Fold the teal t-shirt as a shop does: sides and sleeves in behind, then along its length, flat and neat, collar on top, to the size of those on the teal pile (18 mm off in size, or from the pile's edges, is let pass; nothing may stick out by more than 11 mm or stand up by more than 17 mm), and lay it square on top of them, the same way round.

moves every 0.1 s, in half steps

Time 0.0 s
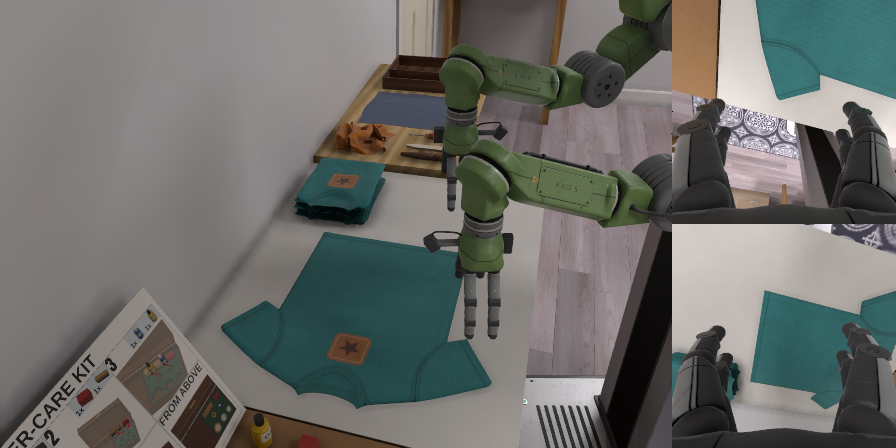C535 R556673532500600500496500400126t518426647i518574647m482574647r482426647e626628559 L553680451500600500504500600126t518574647i518426647m482426647r482574647e627636462

R502498500 L502498500
R496498511 L495496505500500502500
R486496526500502500500 L481494511501502506500
R476494542500506500500 L470490517501504508500
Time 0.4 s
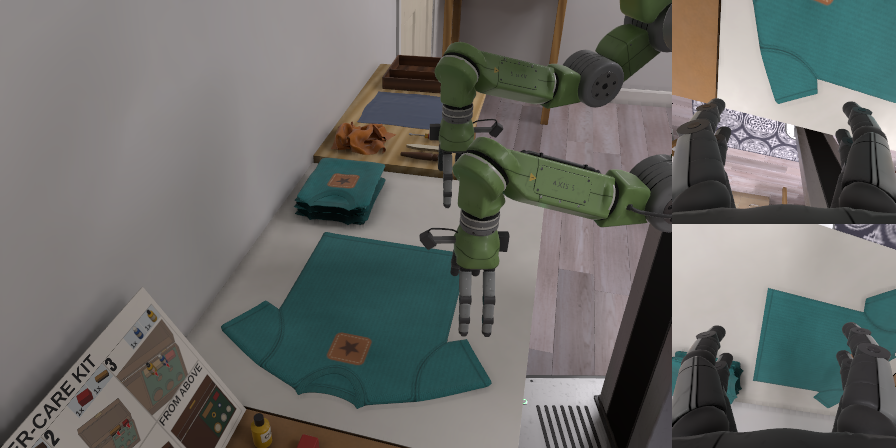C535 R554672536500600500495500400126t518426647i518574647m482574647r482426647e626628559 L550680453498600500505500600126t518574647i518426647m482426647r482574647e626636462

R471494549500506500500 L463486520502506510500
R466492556500506502500 L459486522502506510500
R465492562500506502500 L455486523502506512500
R462492567500506500500 L451484526502508514500
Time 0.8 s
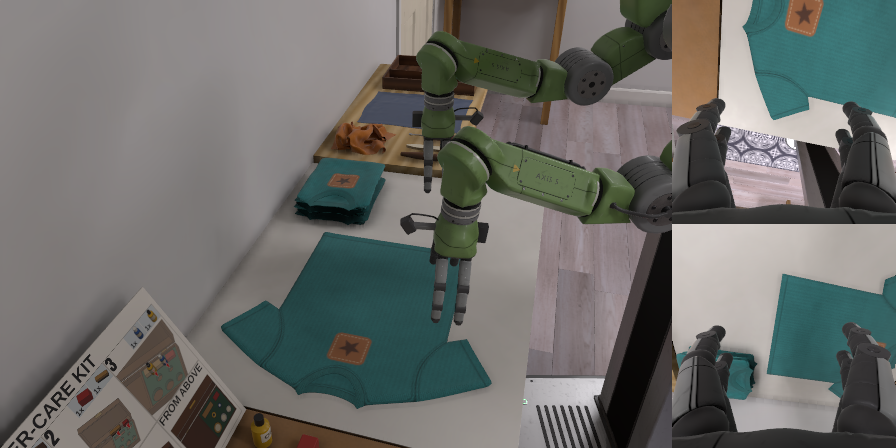C535 R546671549500600499490499400126t518426647i518574647m482574647r482426647e621626559 L540677458490599502510499600126t518574647i518426647m482426647r482574647e621637462

R460490569502508500500 L449482526502508514500
R458490571502508502500 L447480526502508514500
R457490573502508502500 L446482528502508514500
R455490574500508502500 L444482529504508516500
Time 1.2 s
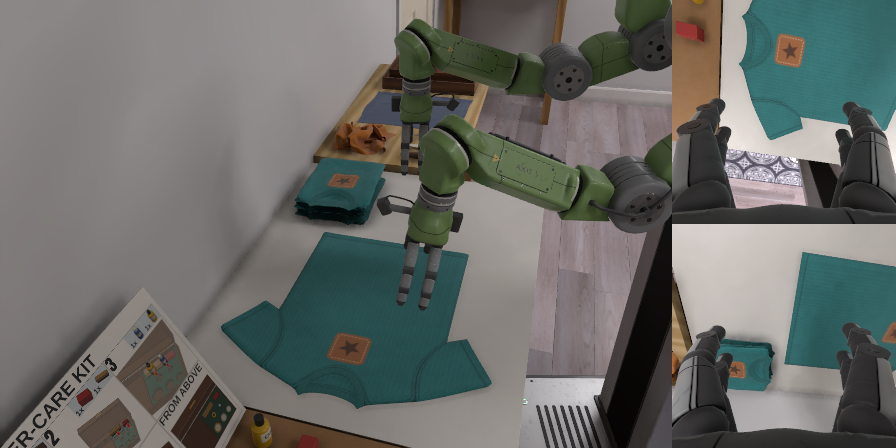C535 R536669565500600500484500401126t518426647i518574647m482574647r482426647e612624562 L527673464480598504516499599126t518574647i518426647m482426647r482574647e614637462

R455488574500508502500e473494510 L444480529504508516500e464508503
R457490573502508500500e451482522 L446482528502508516500e478506501
R458488571502508500500e447480524 L448482528502508514500
R458488571500508502500 L447482526502508514500
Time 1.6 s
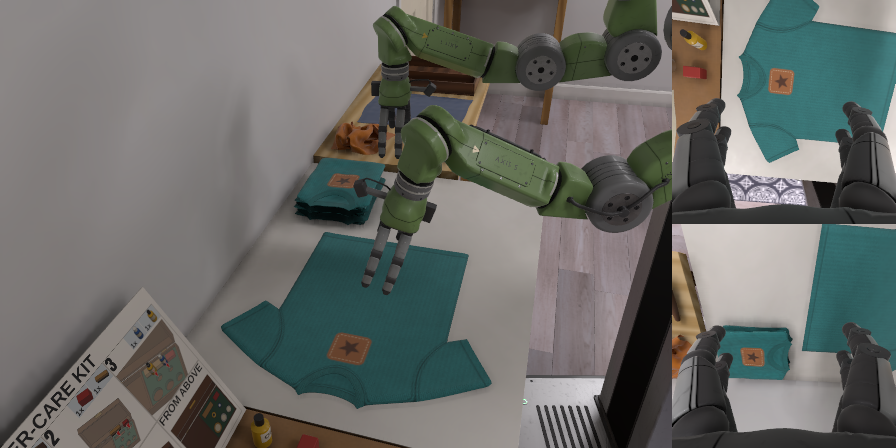C535 R526667581500600499478500402126t518426647i518574647m482574647r482426647e601621567 L514669470470595508522499597126t518574647i518426647m482426647r482574647e606637463

R462492567500508502500 L451484524502506514500
R465490560502506502500 L457484523502506514500
R468492555502506502500 L461484520502506512500
R473492549500506500500 L464488518502506510500
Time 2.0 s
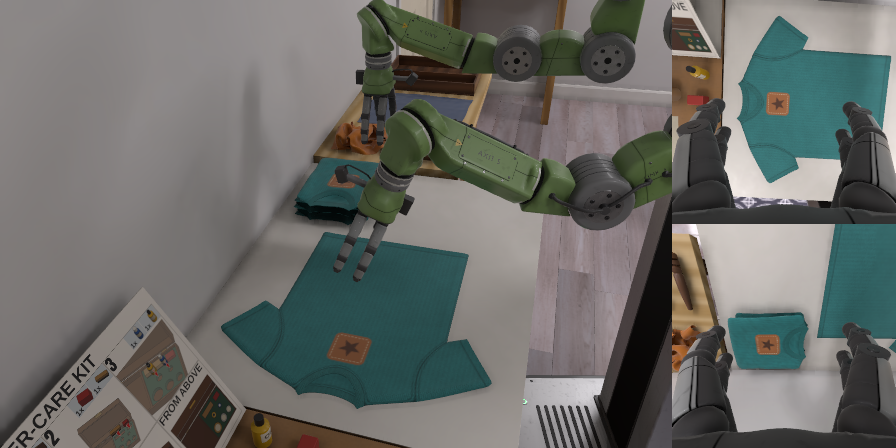C535 R517666594500600499473500404126t518426647i518574647m482574647r482426647e591618573 L504666475463592510527500596126t518574647i518426647m482426647r482574647e600636464

R476492540500506500500 L468488515502504510500
R484494527 L481492509503502506500
R496496511 L494496503
R504496499502500502500 L502498500500500502500
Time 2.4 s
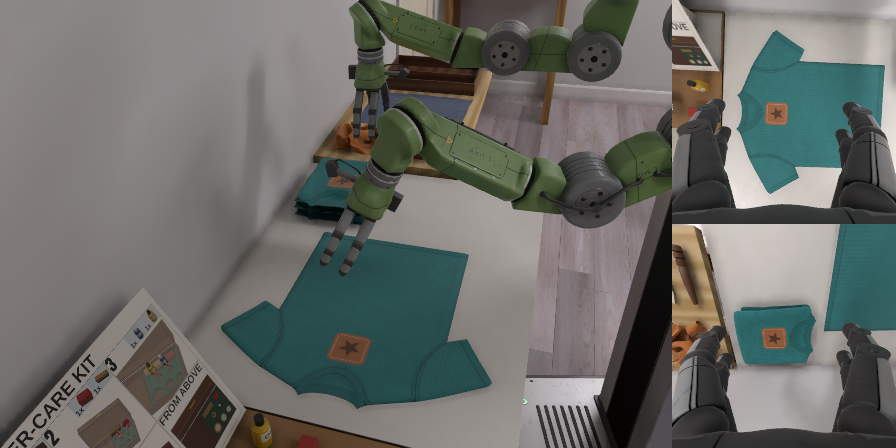C535 R514665599501600499471500404126t518426647i518574647m482574647r482426647e587615576 L499665477460591512528500596126t518574647i518426647m482426647r482574647e597635465

R504496497
Lt500499500i500501500m500501500r500499500
R507500493500496500500t500506500i500494500m500494500r500506500 L503500495500504500500t500494500i500506500m500506500r500494500
R514504484500492500500t500512500i500489500m500489500r500511500 L505504491498510498500t500488500i500512500m500512500r500488500
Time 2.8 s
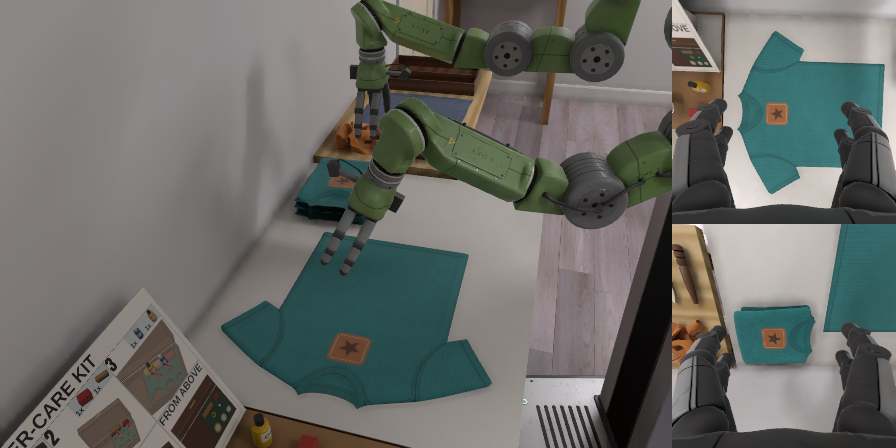C535 R515665598500600500473500404125t518429647i518570647m482570647r482430647e587616576 L500665477460591512530500595124t518570647i518430647m482430647r482570647e597636465

R520506475500488500500t500511500i500489500m500489500r500511500 L510506488495514497500t500489500i500512500m500512500r500488500
R525506468500484500500t500509499i500489499m500489499r500511499 L512506484495516497500t500491500i500511500m500511500r500489500
R527506464500480500500t500506500i500489500m500489500r500511500 L513506482495518497500t500494500i500511500m500511500r500489500
R529508463500478500500t500505500i500489500m500489500r500511500 L513508482493522495500t500495500i500511500m500511500r500489500
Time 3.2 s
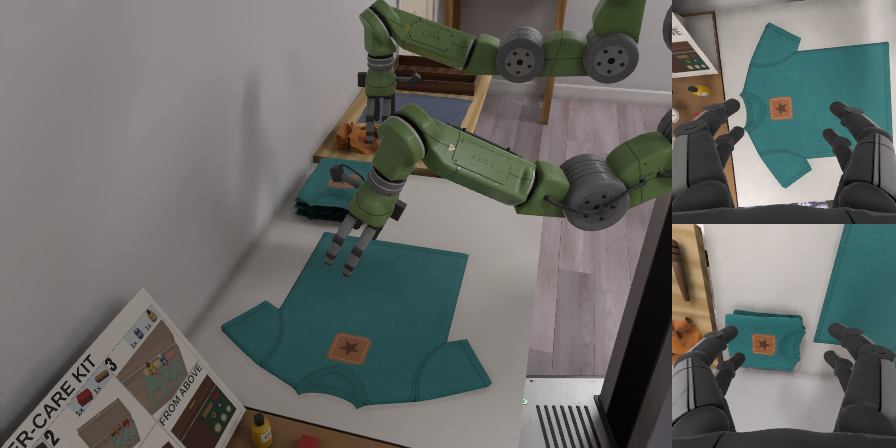C535 R520667591500600500486500401098t518442647i518556647m482556647r482444647e593618572 L502667473464592514543503590098t518558647i518444647m482444647r482556647e597636463

R530512461500478500500t500506500i500488500m500488500r500512500 L513512482493524495500t500495500i500511500m500511500r500489500
R532516459500476500500t500507500i500489500m500489500r500511500 L513514480493524495500t500493500i500511500m500511500r500489500
R532518459500474500500t500508500i500489500m500489500r500511500 L513518480491526495500t500492500i500511500m500511500r500489500
R532520457500474500500t500508500i500488500m500488500r500512500 L515518479491528493500t500491500i500511500m500511500r500489500
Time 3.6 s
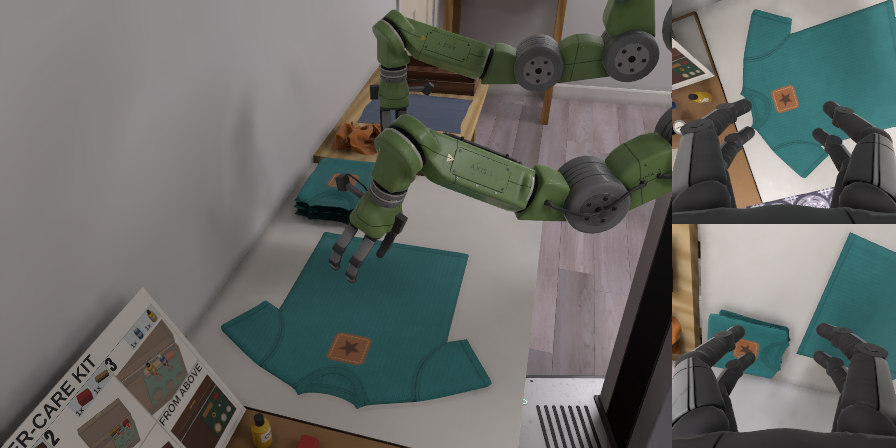C535 R527671582499600501505501400077t518450647i518543647m482543647r482457647e601621568 L505671469471595515560506580076t518550647i518457647m482457647r482543647e597636462

R534522456500472500500t500508500i500489500m500489500r500511500 L515520479491528493500t500491500i500511500m500511500r500489500
R534524456500470498500t500509500i500495500m500495500r500505500 L515522478491530493500t500491500i500505500m500505500r500495500
R532526455498470498500t500509500i500496500m500496500r500504500e532506485 L515526478491532493500t500492500i500505500m500505500r500495500
R532528455498470500500t500511500 L513528478491532493500t500490500
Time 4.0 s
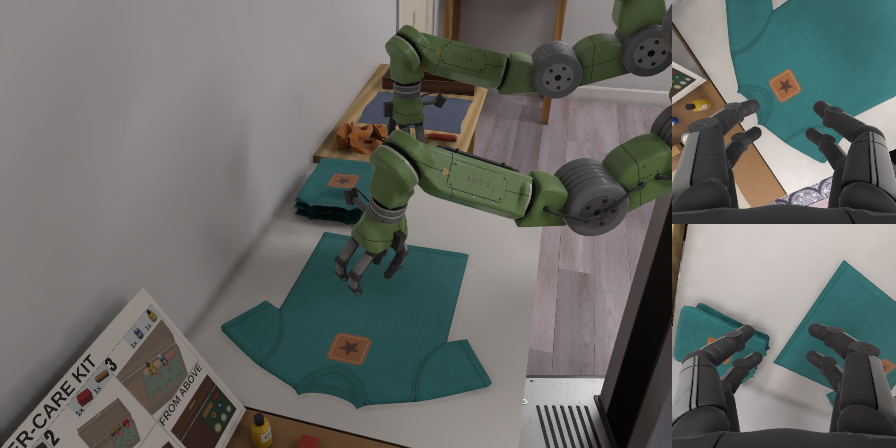C535 R533676572500600500528500404058t518461647i518535647m482535647r482465647e609624564 L508676464480597514577507563058t518539647i518465647m482465647r482535647e596636461

R530530457500468500500t500504499i500490498m500490498r500510498 L513530478489532494500t500496499i500510498m500510498r500490498
R530532459500468500500t500515497i500474493m500474493r500526493 L515532478489532494500t500484497i500526493m500526493r500474493
R529534461500468500500t500503500i500497500m500497500r500503500 L513532480491534493500t500498500i500501500m500501500r500499500
R527536462500466500500t500500501i500507502m500507502r500493502 L513534480491534493500i500492502m500492502r500508502
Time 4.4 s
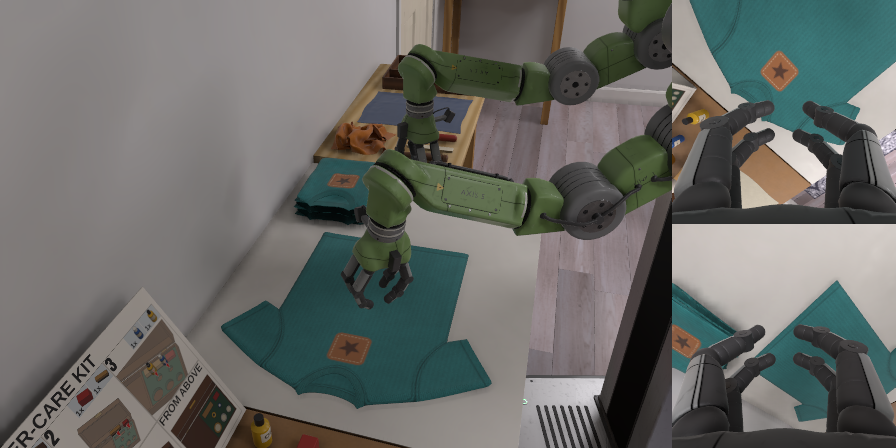C535 R540684563500600501551501414034t518471646i518521644m482521644r482479644e616627562 L511684459488599511591507540035t518529646i518478645m482478645r482522645e594637460

R523536464500466500500 L513534480489534494500
R521538464500468500500 L511536480489534494500
R520538469498468500500 L509536482489532494500
R516536471498468500500 L511538482489532494500
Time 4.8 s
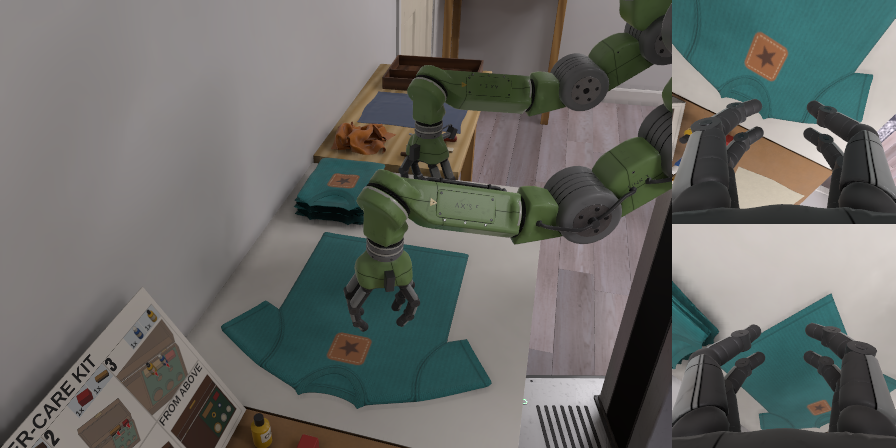C535 R544692556500600500571500429049t518467647i518532647m482532647r482468647e621630561 L513692455495600505599504515050t518533647i518467647m482467647r482533647e593638459

R514538474500470500500 L510536484491532493500
R512536474500470500500 L510536484491532493500
R511536476500472500500 L508536485493526497500
R507538481500476500500 L508538485498520498500
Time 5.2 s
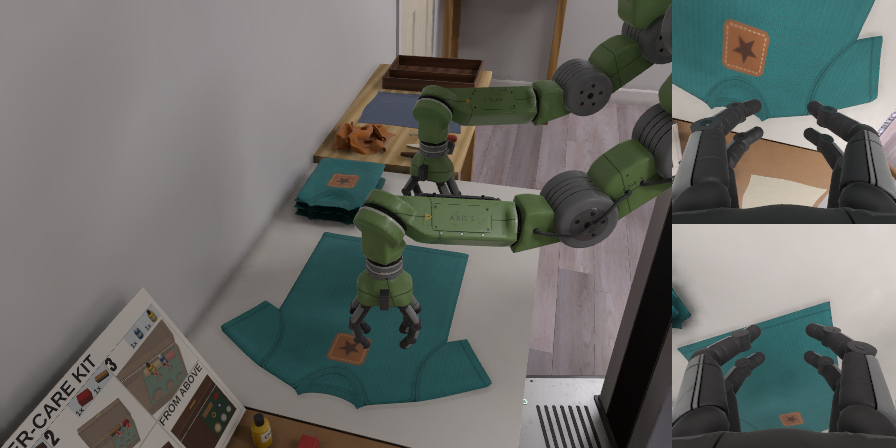C535 R546701550500600501584500446049t518467647i518532647m482532647r482468647e622633560 L515701451500600500600500493050t518533647i518467647m482467647r482533647e592640459

R507540483498480500500 L508538487498518500500
R507540483498482500500 L508540487498516502500
R506538485500482502500 L506538489500514502500
R506538487500482502500 L506536489500514500500
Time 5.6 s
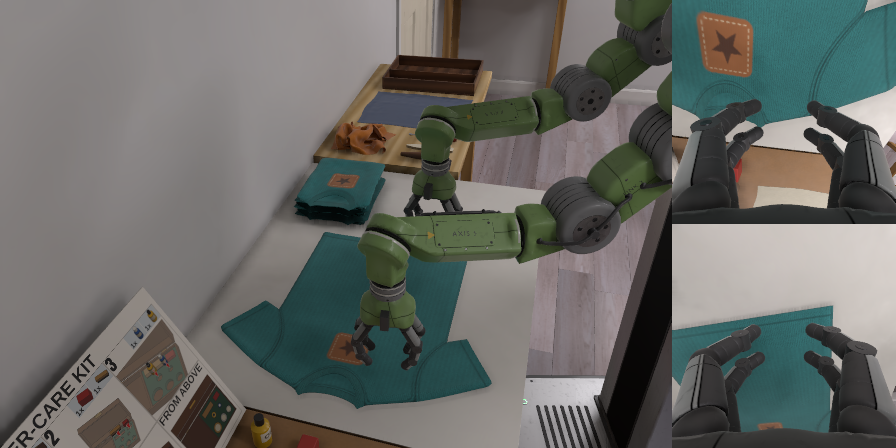C535 R547710547500600501591500459049t518467647i518532647m482532647r482468647e622635560 L516710448500600500598500481050t518533647i518467647m482467647r482533647e593643458

R505536491500484500500 L505534491500514500500
R503532491500486500500 L505534493500512500500
R503530493500488502500e496500499 L505530493500510500500
R501524494498490502500e496500499 L503524493500508502500
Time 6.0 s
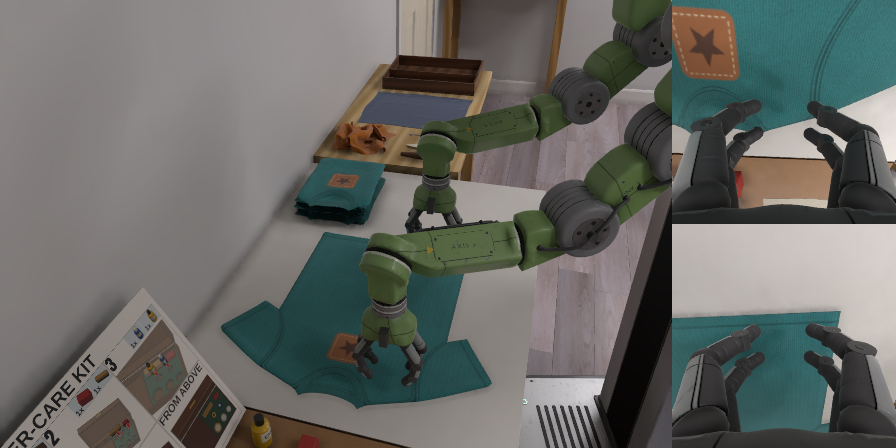C535 R547717545500600501595501469049t518467647i518532647m482532647r482468647e621637559 L516717447500600500596500472050t518533647i518467647m482467647r482533647e592644457

R503516495498494500500 L503514495498506502500
L504506499
hold
R502500502
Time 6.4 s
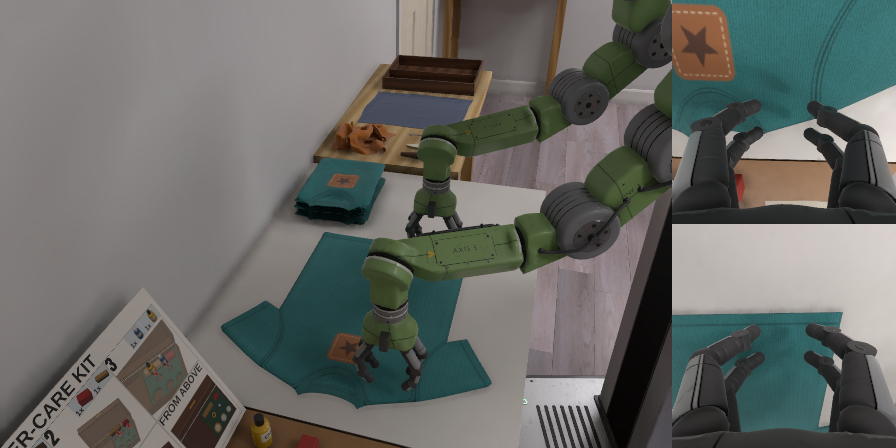C535 R547719544500600500596500471049t518467647i518532647m482532647r482468647e621637559 L517719446500600500596500471050t518533647i518467647m482467647r482533647e593645457

hold
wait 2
R502498502 L504496501
hold
hold
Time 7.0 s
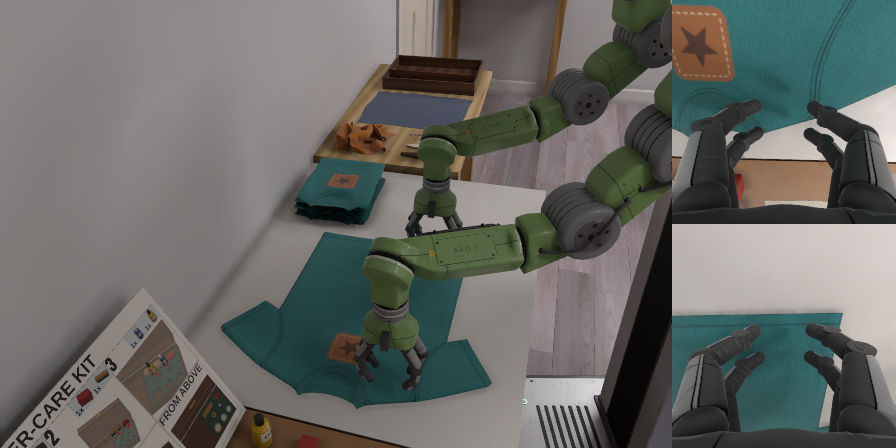C535 R547719545500600500596500471049t518467647i518532647m482532647r482468647e621637559 L517719446500600500596500471050t518533647i518467647m482467647r482533647e593645457

R502498500 L500498500
hold
R502500500 L502500500
R502506502 L502506502
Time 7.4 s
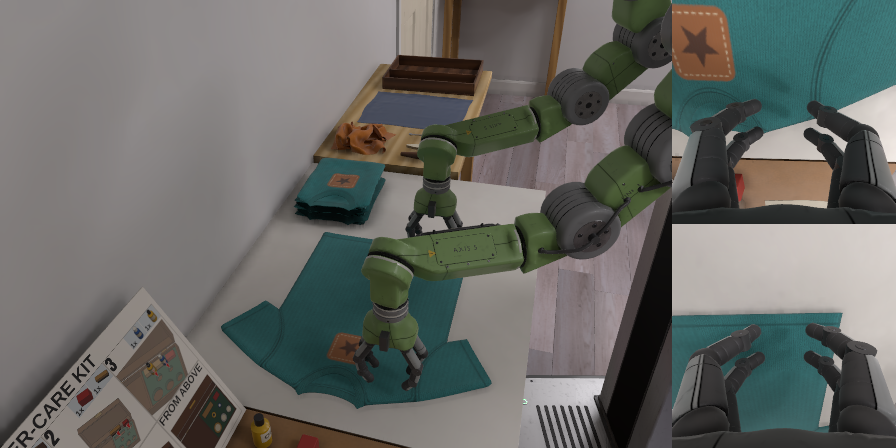C535 R547719545500600500596500471049t518467647i518532647m482532647r482468647e621637559 L517719446500600500596500471050t518533647i518467647m482467647r482533647e593645457

R502512502 L500514502
R502518502500498500500 L500518500
R500520502 L500520500
R500518500 L500518500502500500500
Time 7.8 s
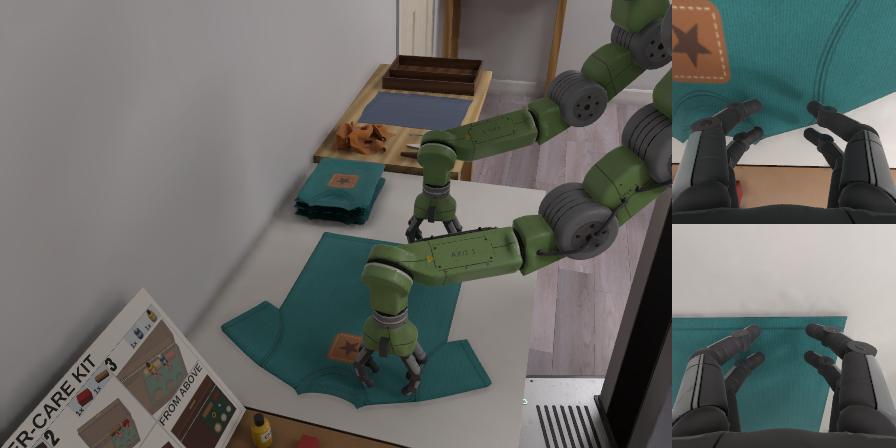C535 R547722545500600500596500472049t518467647i518532647m482532647r482468647e620638559 L517723446500600500596500471050t518533647i518467647m482467647r482533647e592645457

R502514500 L502514502
R502508500 L502506502
hold
hold
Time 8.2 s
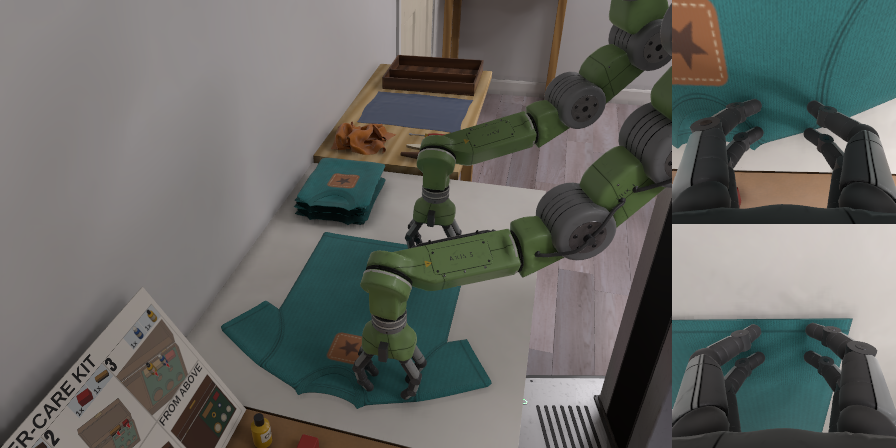C535 R547725545500600500596500472049t518467647i518532647m482532647r482468647e620639559 L517725446500600501596500471050t518533647i518467647m482467647r482533647e591645457

R502498502
R502500502 L500500500
R502502502 L500504500
R502502500 L502506500
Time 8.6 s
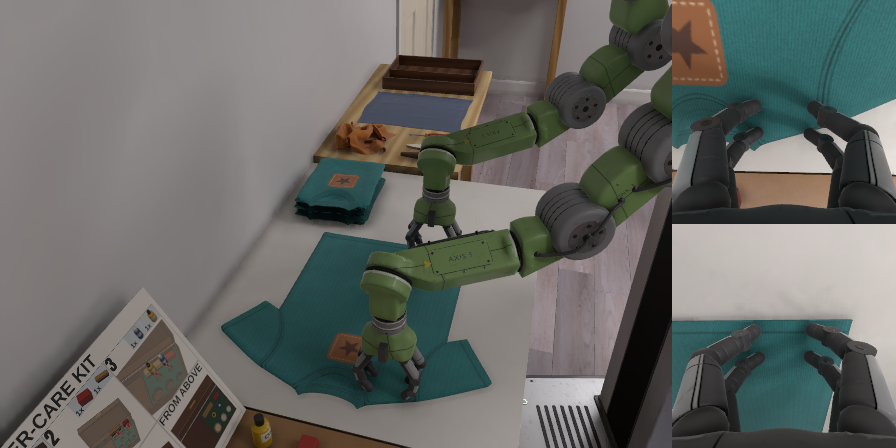C535 R547725545500600500596500472049t518467647i518532647m482532647r482468647e620639559 L516725446500600501596500471050t518533647i518467647m482467647r482533647e591645457

R502502500 L502506502
L502504502
R500502500 L502506502
R500502500 L504508499
